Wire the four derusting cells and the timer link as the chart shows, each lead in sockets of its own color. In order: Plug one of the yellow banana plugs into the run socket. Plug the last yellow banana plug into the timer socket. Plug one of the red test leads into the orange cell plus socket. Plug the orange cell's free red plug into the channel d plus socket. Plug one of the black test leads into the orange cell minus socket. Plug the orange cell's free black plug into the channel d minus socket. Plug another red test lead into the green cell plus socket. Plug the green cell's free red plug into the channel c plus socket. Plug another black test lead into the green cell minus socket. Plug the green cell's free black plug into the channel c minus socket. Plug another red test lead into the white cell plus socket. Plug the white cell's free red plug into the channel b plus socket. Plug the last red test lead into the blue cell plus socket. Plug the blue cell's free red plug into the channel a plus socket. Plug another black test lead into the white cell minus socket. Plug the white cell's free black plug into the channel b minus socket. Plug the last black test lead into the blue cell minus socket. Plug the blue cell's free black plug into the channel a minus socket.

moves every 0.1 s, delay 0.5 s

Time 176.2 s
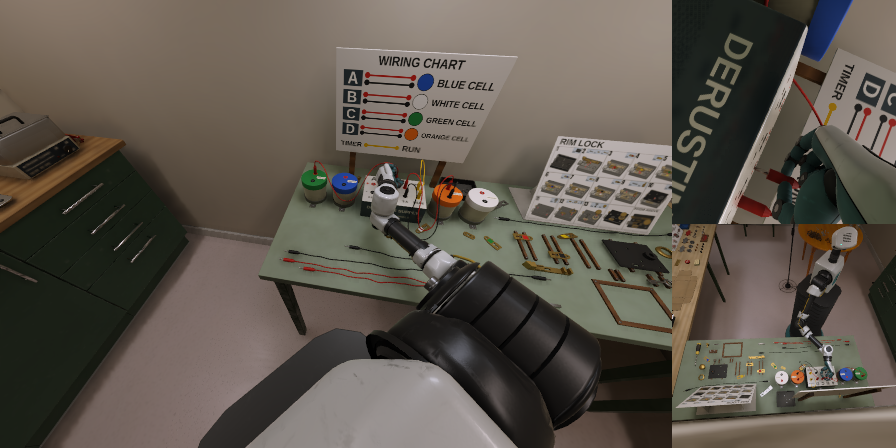C550 R559634416578530555443497582000t516536605i519556607m507545563r490543556l478542550e570615298 E462550

hold
R499501498t504518489i503482488
R499502498t504519488
R499507497
R500512497i504481487
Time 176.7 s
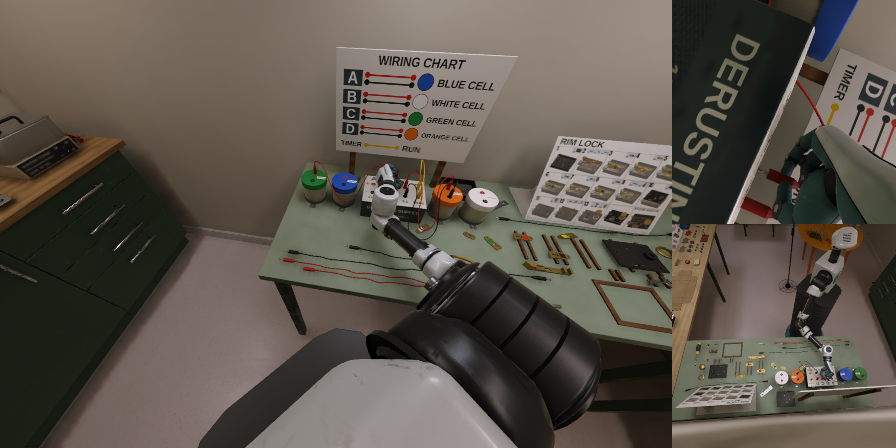C550 R559635415578530555443497582000t516536605i519556607m507545563r490543556l478542550e570615298 E462550

R500517496499500500500t505519489
R500517496
R500517496
R501517496
R500513497
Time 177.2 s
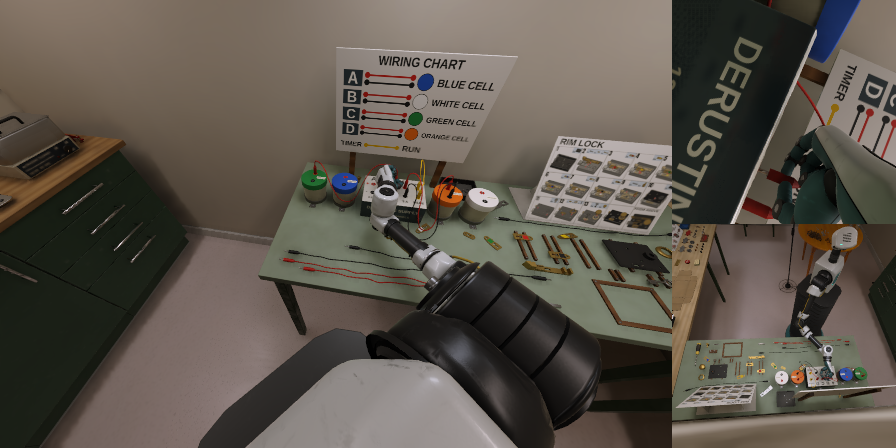C550 R559635415578530555443497582000t516537605i519556607m507545563r490543556l478542550e569616298 E462550

hold
hold
R500507498t505514492i503485490
R499504499t502505498i501494497
R499502499t500499500i500501500
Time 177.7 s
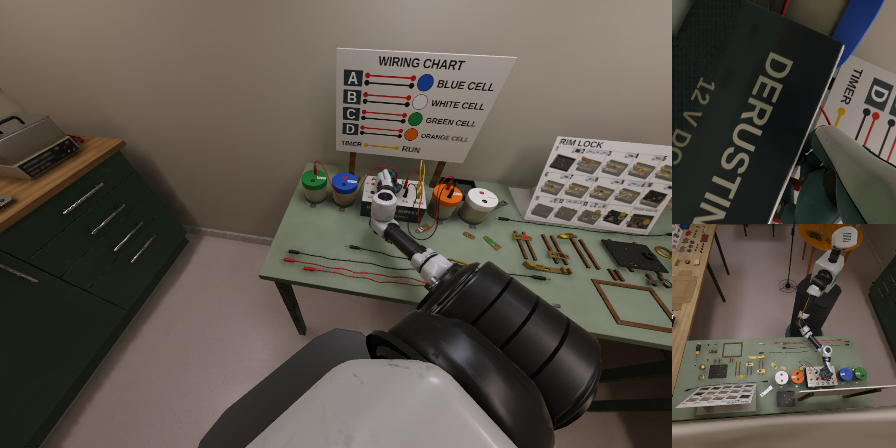C550 R559640416578529556443496582000t513537605i518557608m507545563r490543556l478542550e568617298 E462550

R500500499t500497500i499503500
R500498499t500495502i499504500
R500492500t501496501i500503500
R499477500500500497500t500498500
R499462501500500496500t503500499i500501499m500499505r500498504l500498504
R499467500500500496500t503501500m500498507l500499503
